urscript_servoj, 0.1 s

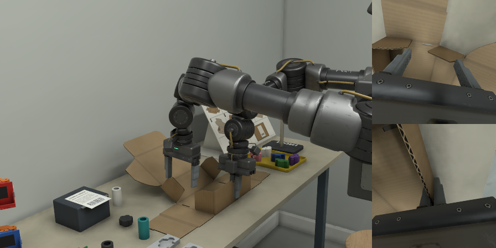R joints 93 1 -106 84 -66 6 85, 516 17 26, 0 14 -99, -100 2 0, 3. L joints 103 8 -117 68 -69 18 59, 639 134 92, 7 0 -100, 100 -3 7, 89. Torso joints 674. Base. Camera -123 1111 607, 58 -77 -27, -80 -60 -3
servoj([1.6207, 0.0202, -1.8551, 1.4696, -1.1581, 0.0967, 1.4816]) # right
rq_move(249) # right
servoj([1.7961, 0.1417, -2.0439, 1.1804, -1.2040, 0.3179, 1.0253]) # left
rq_move(48) # left
set_torso([0.674])
set_base([0.000, 0.000, 0.0000])

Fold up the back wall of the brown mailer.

servoj([1.6140, 0.0170, -1.8592, 1.4547, -1.1557, 0.0916, 1.4889]) # right
rq_move(255) # right
servoj([1.7980, 0.1506, -2.0323, 1.2156, -1.2513, 0.3725, 1.0357]) # left
rq_move(51) # left
set_base([0.000, 0.000, -0.0002])
